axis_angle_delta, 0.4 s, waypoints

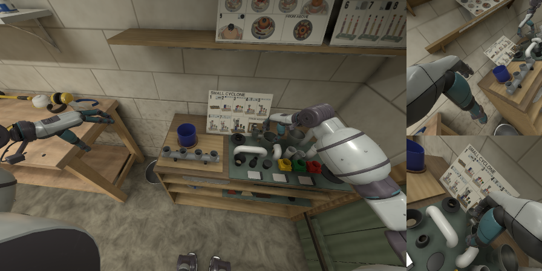R 664 -312 189, 0 -1 -100, 91 42 0, 63, tips 22 17 153, 30 100 155, 6 100 155. L 444 482 335, 36 -20 -91, -79 45 -41, 119, tips 21 14 152, 30 -130 154, 6 -130 154. Base. Camera 121 8 754, 65 7 -75, 11 -99 0

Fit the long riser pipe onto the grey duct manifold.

right position: -0.9 -14.9 0.3; rotation: 0.09 0.04 -1.00 1.1; thumb: 0.0 0.0 0.0; index: 0.0 0.0 0.0; middle: 0.0 0.0 0.0
left position: 0.0 0.0 0.0; rotation: 0.72 0.68 0.11 0.1
base: 0.0 0.0 0.0
